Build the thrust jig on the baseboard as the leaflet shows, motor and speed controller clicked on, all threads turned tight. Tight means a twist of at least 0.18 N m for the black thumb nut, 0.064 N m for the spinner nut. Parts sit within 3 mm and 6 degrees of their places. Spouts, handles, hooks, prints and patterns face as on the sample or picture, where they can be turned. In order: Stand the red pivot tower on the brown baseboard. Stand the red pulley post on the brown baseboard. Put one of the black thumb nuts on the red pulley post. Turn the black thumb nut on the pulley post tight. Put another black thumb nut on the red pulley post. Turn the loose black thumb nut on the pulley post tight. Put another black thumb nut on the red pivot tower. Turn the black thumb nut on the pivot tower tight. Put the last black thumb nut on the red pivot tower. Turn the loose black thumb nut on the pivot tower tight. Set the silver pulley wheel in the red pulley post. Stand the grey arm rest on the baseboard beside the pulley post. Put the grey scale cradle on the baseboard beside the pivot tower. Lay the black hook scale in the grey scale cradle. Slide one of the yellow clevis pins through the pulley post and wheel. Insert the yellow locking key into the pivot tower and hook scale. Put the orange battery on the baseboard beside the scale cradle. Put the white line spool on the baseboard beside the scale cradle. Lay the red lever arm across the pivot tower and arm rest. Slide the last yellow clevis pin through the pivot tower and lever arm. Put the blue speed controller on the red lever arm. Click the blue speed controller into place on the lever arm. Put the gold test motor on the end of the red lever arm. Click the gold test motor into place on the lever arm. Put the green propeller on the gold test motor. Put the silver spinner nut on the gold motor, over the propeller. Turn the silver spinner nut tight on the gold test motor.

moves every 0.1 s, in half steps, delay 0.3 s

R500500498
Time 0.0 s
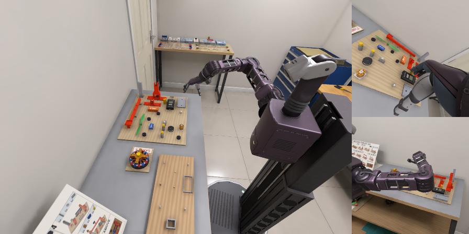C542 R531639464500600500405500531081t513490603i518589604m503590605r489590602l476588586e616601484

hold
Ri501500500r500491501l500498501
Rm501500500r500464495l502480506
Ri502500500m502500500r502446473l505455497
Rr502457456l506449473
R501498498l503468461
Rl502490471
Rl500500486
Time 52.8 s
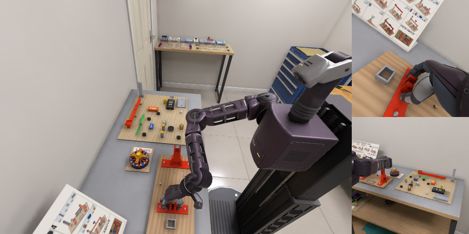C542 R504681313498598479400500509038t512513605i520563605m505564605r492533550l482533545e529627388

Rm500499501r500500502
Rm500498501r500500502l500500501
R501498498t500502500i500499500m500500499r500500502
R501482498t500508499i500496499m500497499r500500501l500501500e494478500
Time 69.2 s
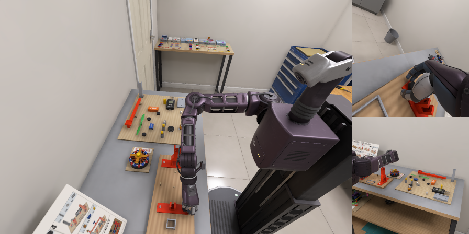C542 R521680316484598494531500405029t514520604i520560605m505563606r492533555l482532550e527613400

R491502465m500494499
R520502466i498493499m500499500
R534500481i499497499e497482488
R535498501i500499500
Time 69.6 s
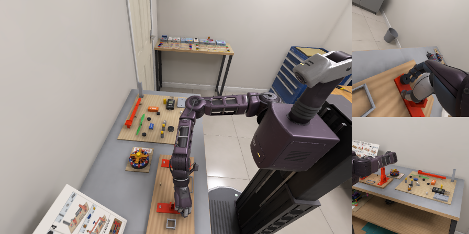C542 R514680312484599494531500405029t513519604i521563606m505559605r492533555l482532550e527616398

R537498507i501501500m500501500
R531498517t506506500
R518498537t506508500
R495498538
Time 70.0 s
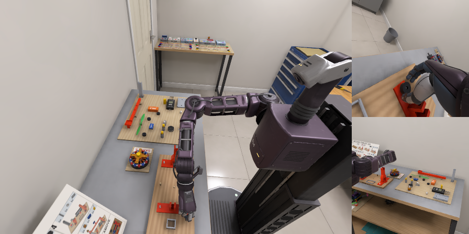C542 R519680310484599495531500405032t508514604i520559605m505559605r492533555l482532550e527614395

R473500517t500501500
R459502494t499499500
R449502486m499495499
R464502478t499499500m499492499
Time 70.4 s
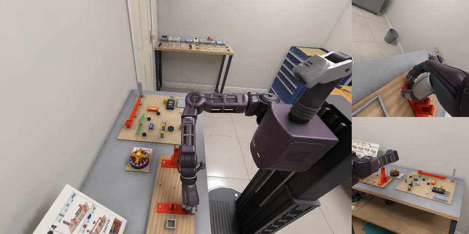C542 R521680316484598494531500405028t514521604i520559605m506563606r492533555l482532550e527612400

R493502465i498495500m500494499
R520500464i498494500m500499500e498490466
R533498483m500501500e497478488
R533498502i500499500
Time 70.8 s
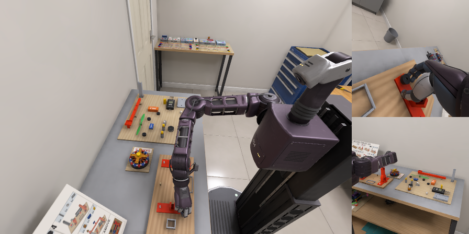C542 R514680312484599494531500405029t513520604i521563605m505559605r492533555l482532550e527616398

R537500507i500501500
R531498517t506506500
R519498536t506508499
R495500538
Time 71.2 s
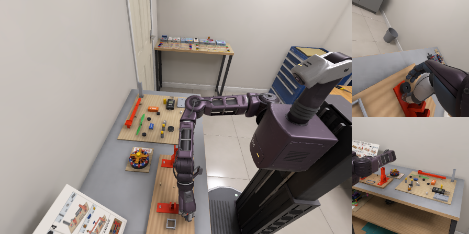C542 R518680310483598495531500405032t508514605i520559605m505559605r492533555l482532550e527613394

R474500519t500501500
R460500496t499499500m500499500
R449502486
R464504478m499492499
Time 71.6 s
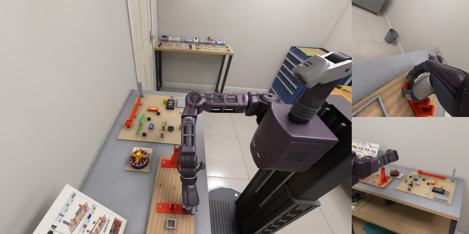C542 R521680316484599494531499405028t514521604i520560605m506563606r492533555l482532550e527612400

R491502465t500499500i499495499m499494498e497496464
R513500462i499493499m500499499e497488464
R516498473i500497499m500501500e499492478
Ri500500501
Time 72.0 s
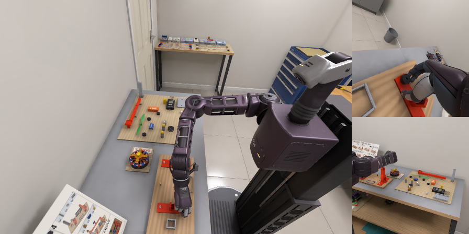C542 R514680312484599494531500405029t513520604i520563606m505559605r492533555l482532550e527615398

Rt500502500i500501500
Rt501503500
R504500499t501504500
R513500503
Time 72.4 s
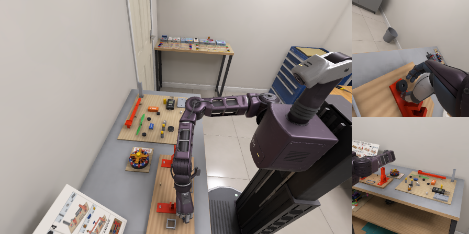C542 R515680308484599495531500405030t512516604i520559605m505559605r492533555l482532550e527614393

R525500508t501505500
R535498510
R538498511t506506499
R527500526t508509499
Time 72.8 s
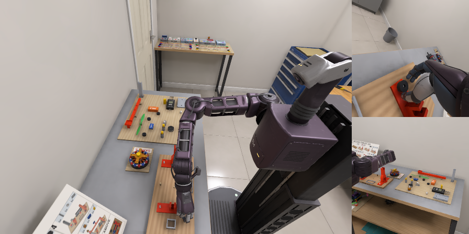C542 R516680309484599494531500405031t509516605i520559605m505559605r492533555l482532550e527614393

R508500539t507510499
R481500532t502503499
R465500507t498498500
R454502489t497496501
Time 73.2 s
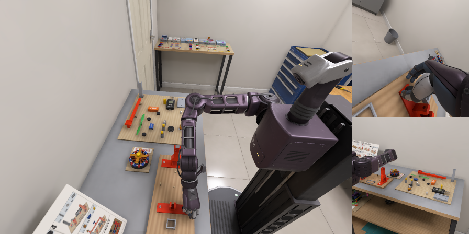C542 R522680313484598494531500405026t514521604i520559605m505559605r492533555l482532550e526611396

R452502483t498497501m499492499
R476502471m499492498e498502468
R505502462i499494500m500497500
R528500472i499495500m500501500
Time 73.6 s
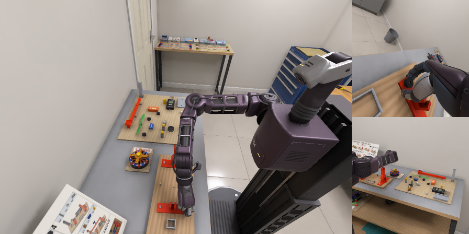C542 R516680314484599494531499405031t513520604i521564605m506563606r492533555l482532550e527614399

R533498494i500499500
R537498507
R537498509
R525498525t506506499
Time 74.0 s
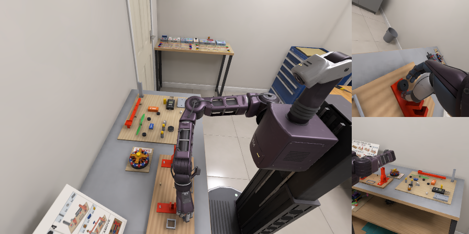C542 R516681309484599495531500405030t510517605i520559605m505559605r492533555l482532550e527614393

R508500541t505508499
R483500531t502503499
R467500506t499500500
R454500489e500516485
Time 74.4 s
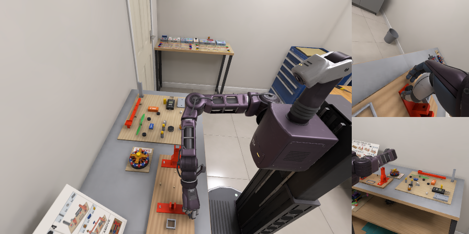C542 R522680313484598494531500405028t513518604i520559605m505560605r492533555l482532550e526611396

R452502483m499492499e499510478
R476502471m499492499e499506469
R507502461m500497499e498496466
R528500472i499496500m500501500
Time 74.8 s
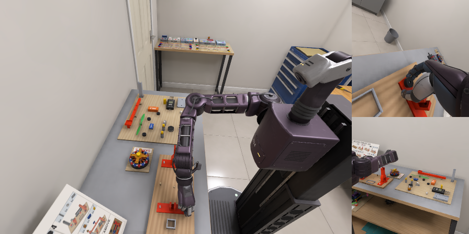C542 R516680314484599494531500405032t513520604i521564606m506564606r492533555l482532550e527613399

R533500494i500499500
R536498505
R535498510t505504500
R525498527t506507500
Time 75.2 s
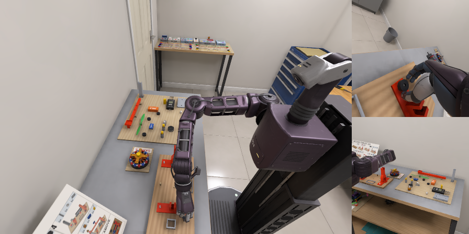C542 R516681309484599495531500405030t510516604i520559605m505559605r492533555l482532550e526613393

R508500541t505508500
R483500531t501503500
R466500504t499500500
R454500489t499498500m500496499
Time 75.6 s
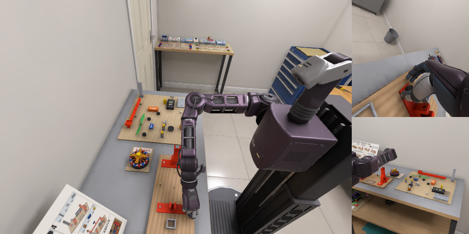C542 R522680313484598494531500405028t513519605i520559605m505560605r492533555l482532550e526610396

R452502483m499492499
R476502471m499492499e499504469
R507502461i498494499m499497499
R528500472i499495500m500501500
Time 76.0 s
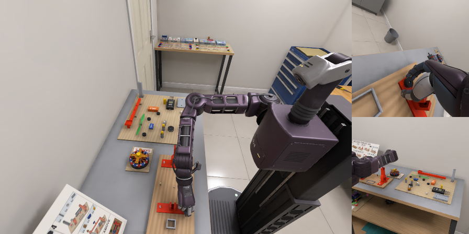C542 R516680314484599494531500405032t513520605i521564606m506563606r492533555l482532550e527613399

R535500493i500499500
R536498505
R535498510t504505500i500501500
R525498527t505507499
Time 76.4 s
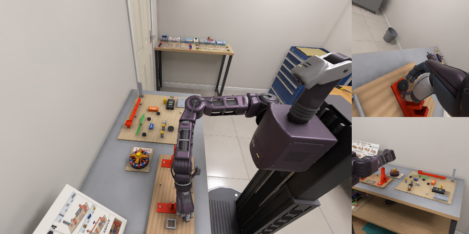C542 R516681309484599495531500405030t510516605i520559605m505559605r492533555l482532550e526612393

R506500542t504508499
R483500529t501503500
R466500504t499500500e500510502
R454502489t499499500
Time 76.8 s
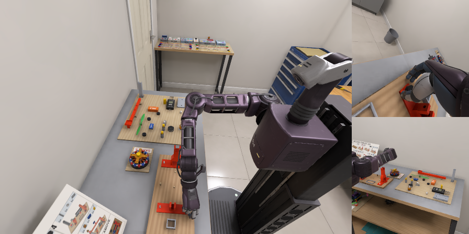C542 R522681313484598495531500405028t513519604i520559605m505560605r492533555l482532550e526610396

R452502483t499499500m499493499
R477502473m499492498
R507502463i498494499m500497499
R528500472i499496499m500501500
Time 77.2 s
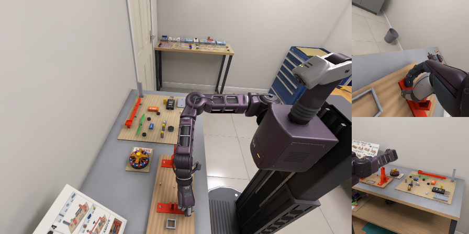C542 R516680314484599494531500405031t513520604i521564606m506563606r492533555l482532550e527611398

R535498491i500499500
R536498505
R535498510t504504500
R525498527t506507500e501480522
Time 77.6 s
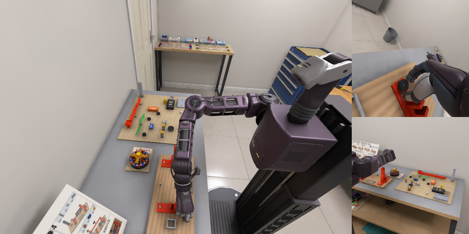C542 R516681309484599495531500405030t510517605i519559605m505559605r492533555l482532550e526612393

R511500543t506508499e502484539
R501500537t502504499
Rt499500500
Rm500498500
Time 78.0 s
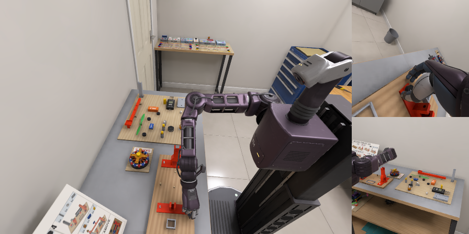C542 R521680313484598494531500405028t513519605i520559605m505560605r492533555l482532550e526609395

Rt499498500
Rm499496499
R491500496m499496499
R475500490m499495499
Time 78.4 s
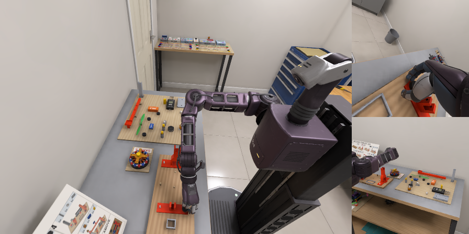C542 R521681317484599494531500405028t513520604i520559605m506562606r492533555l482532550e527608399

R457500486
R449500486m499492498
R462502481
R494502467m500494497
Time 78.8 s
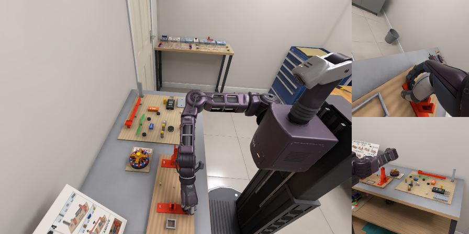C542 R519681315484599494531500405030t513519604i520559605m506565607r492533555l482532550e526609399

R520500466i499494499m500501500
R533498483m500503501e499478486
R535500501i499500500
R537500507i500501500m500502501
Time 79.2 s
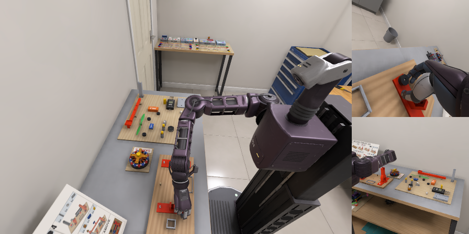C542 R514681310484599494531500405026t513519604i520560606m505556604r492533555l482532550e526613395

R533500516t505505500
R518498537t506508500
R495500538t503506500
R474500519t500501500
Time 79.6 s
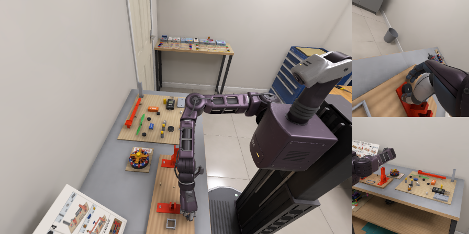C542 R520681311484598495531500405033t510514604i520559605m505559605r492533555l482532550e526609393

R460502496
R449502486m499495499
R464502478t499499500m499492498
R491502465m500494498e498498461
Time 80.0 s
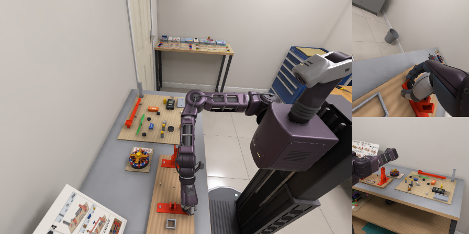C542 R519681315484599494531499405030t514520604i520560605m506566606r492533555l482532550e527609399

R520500464i499493500m500499500
R532498482i500498500
R535500501m500502501
R537500509t503503500i500501500m500501500
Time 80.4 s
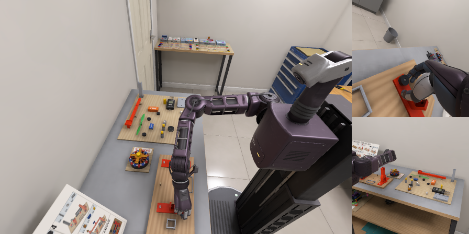C542 R514681310484599494531500405027t513519604i520560605m505558604r492533555l482532550e527613395

R531498517t506505500
R519498536t506507500
R495498538
R473500517t500501500
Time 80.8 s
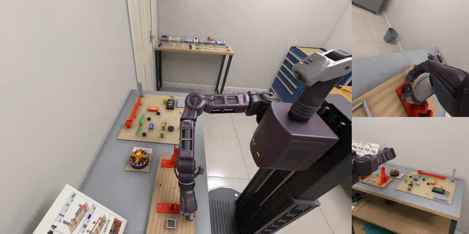C542 R520681311484598494531500405033t509514605i520559605m505560605r492533555l482532550e526609393

R459500494
R449500486t499499500m499495499
R464502478m499492499
R491502465i498495499m500494499e497500464
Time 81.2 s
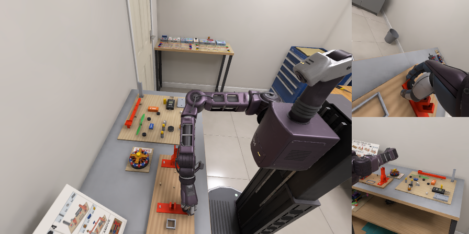C542 R519681315484599494531499405030t514520605i520560605m506566606r492533555l482532550e527609398

R520500466i498494499m500499500e497484462
R533498483i500498500m500501500
R535496501
R537500507m500501500
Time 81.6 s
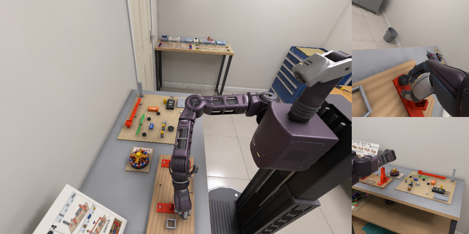C542 R514681310484599494531500405027t513519605i520560605m505558605r492533555l482532550e527612394

R531498517t504505499
R519500536t505508499
R497500538
R473500517t501501500
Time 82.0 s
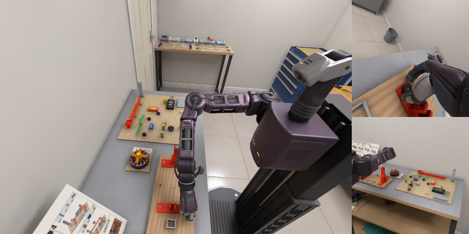C542 R520681311484599494531500405033t510514605i520559606m505559605r492533555l482532550e526608393

R460500496t499499501
R449502486
R464502480t499499500m499492498
R489500466m499493498e498498466
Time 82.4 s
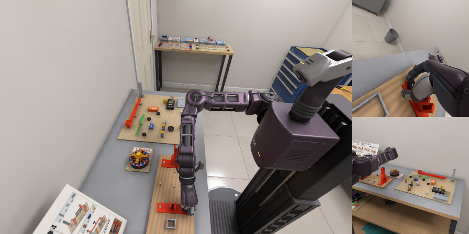C542 R519681315484599494531500405029t513520604i520559606m506565606r492533555l482532550e526608398

R518502467i498494499m500498500
R531500482m500501501
R533498502
R533498508t503503500i500501500
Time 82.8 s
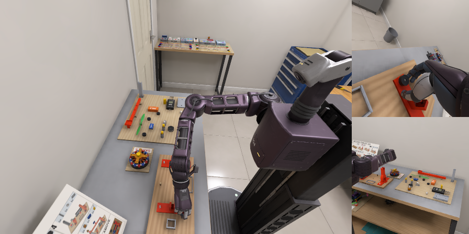C542 R514681311484599494531500405027t513519604i520560606m505558604r492533555l482532550e526612394

R523498509e500500510
R498498509t506506500e501518520
R480500509501498498500t504506500
R481502507503492495500t502505499
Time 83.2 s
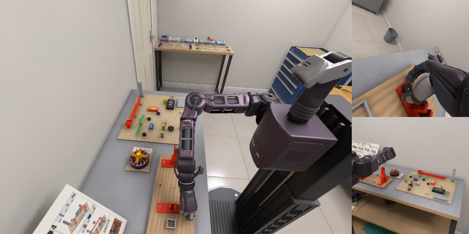C542 R520681311484598495531500405032t510514605i520559605m505559605r492533555l482532550e526608393

R492498502502490493500t499501500
Rt498499500
Rt498498500
hold
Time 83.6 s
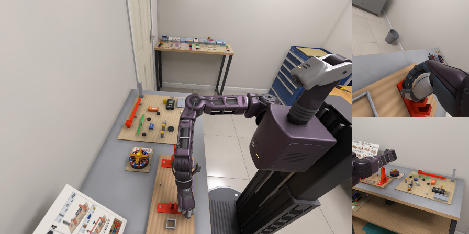C542 R517681312486599495534500406026t515521604i520560605m505559605r492533555l482532550e526612396

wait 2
Rt500505500i500495500m500495500
R501500498499498502500
Ri500495500m500494500
R502500500500502500500t500501500i500499500m500499500
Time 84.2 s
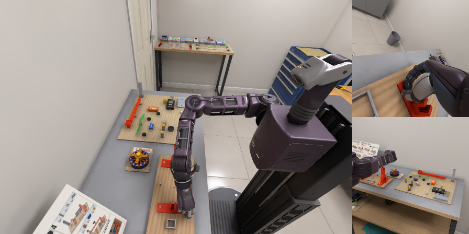C542 R517681312487599495535500406027t513520604i520560605m505559605r492533555l482532550e527614396

R502500500500518500500t501510498i499496499m500496498r500500499l500501499
R502500500500532500500t502520493i499491497m500491495r500500498l501500498e498470500
R501500498500540500500t502525491i498488496m499488495r500500497l501500498
R503500497500542500500t503523491i498488496m499488495l501500498
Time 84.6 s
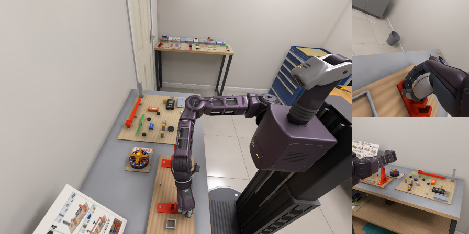C542 R517681312487599495535500406021t513522605i520556606m505556606r492533555l482532550e527614396

R501498498500544500500t505524491i498487496m499487495r500500498l501500498
R501498498500546500500r500500498l500500498
R500498498500546500500t508522492i498489497m500488495r500500498l500500498e505576528
R500498498500546500500t509524490i498489496m500488495r500500498l500500498
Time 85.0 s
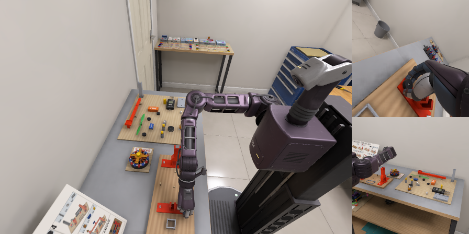C542 R518681312486599498509500400018t509524604i520555605m505555605r492533552l483533547e526607394

R500498500498546500500t510525490r500500498
R501498498500544500500i497488496r500501498l500501498
R501498498500544500500t510524491
R501498498500542500500
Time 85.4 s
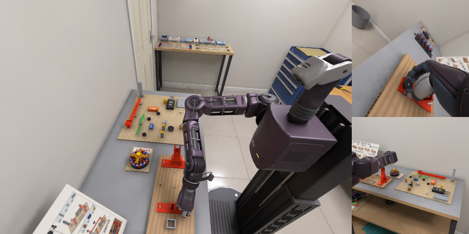C542 R517681312486599503479500402017t509525604i521554605m505554605r492533550l482533545e527615397

R501498498500528500500
R500498498500514500500t511525490r500501499l500501499
hold
hold
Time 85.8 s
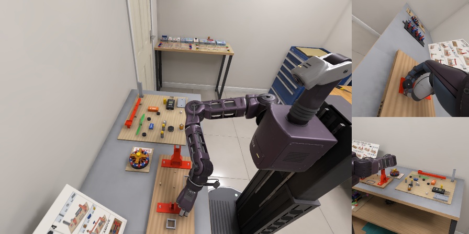C542 R518681312488599506453499412017t510525604i520554605m505555605r492534548l482534543e528622396

Rt508519493i498491497m500491496
Rt502507498i499497499m500497499
Rt499499500i500501500m500501500
Rt500497500i500503500m500503500
R500500500t500496500i500505500m500505500
Rt502492500i500509500m500508500r500500503l500499501
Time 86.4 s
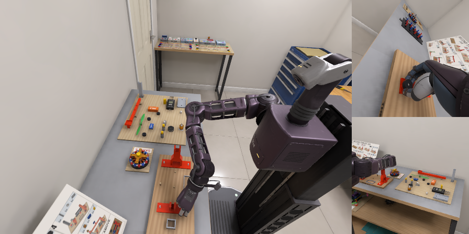C542 R518681312488599506450499413018t511524604i520554605m505555605r492535547l482535543e528623396

Rt502494500i500507500m500505500r500499503l500498504
Rt502497500i500503500r500499506l500499503
Rl501499505
hold
